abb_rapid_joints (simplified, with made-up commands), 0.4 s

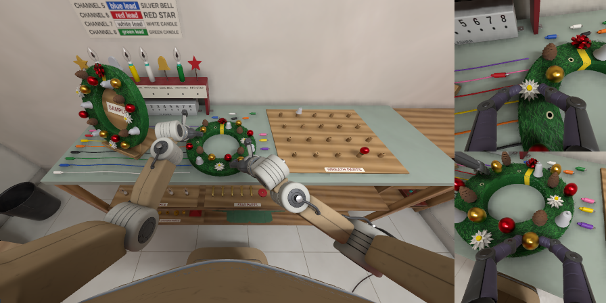R joints 25 11 -55 111 17 -79 115, 457 -56 57, 68 22 -70, 30 -95 -1, 24, tips 0 -20 146, 0 21 145. L joints 32 -10 -11 77 16 -62 79, 619 160 49, 71 -9 -70, -12 -99 0, 27, tips 0 21 145, 0 -23 145. Torso joints 477. Base. Head 0 50. Camera 97 -1 542, 64 0 -77, 0 -100 0
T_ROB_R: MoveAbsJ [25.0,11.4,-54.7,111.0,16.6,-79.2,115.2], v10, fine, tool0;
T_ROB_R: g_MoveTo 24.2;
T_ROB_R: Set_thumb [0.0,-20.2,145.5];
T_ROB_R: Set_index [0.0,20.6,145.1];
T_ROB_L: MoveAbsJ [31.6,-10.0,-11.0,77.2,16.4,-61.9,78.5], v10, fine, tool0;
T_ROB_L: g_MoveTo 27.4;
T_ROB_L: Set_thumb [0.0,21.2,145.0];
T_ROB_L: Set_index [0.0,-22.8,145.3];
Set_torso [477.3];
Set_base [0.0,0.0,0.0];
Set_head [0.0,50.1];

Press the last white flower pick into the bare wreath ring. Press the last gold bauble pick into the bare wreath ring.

T_ROB_R: MoveAbsJ [24.2,11.1,-54.2,109.7,16.2,-78.2,114.8], v20, fine, tool0;
T_ROB_R: g_MoveTo 8.2;
T_ROB_R: Set_thumb [0.0,12.7,127.8];
T_ROB_R: Set_index [0.0,-22.6,118.9];
T_ROB_L: MoveAbsJ [31.8,-10.3,-10.2,75.1,15.7,-60.8,78.7], v30, fine, tool0;
T_ROB_L: g_MoveTo 12.6;
T_ROB_L: Set_thumb [0.0,-11.0,128.7];
T_ROB_L: Set_index [0.0,23.4,118.1];
Set_torso [476.1];
Set_base [-0.1,0.1,0.0];
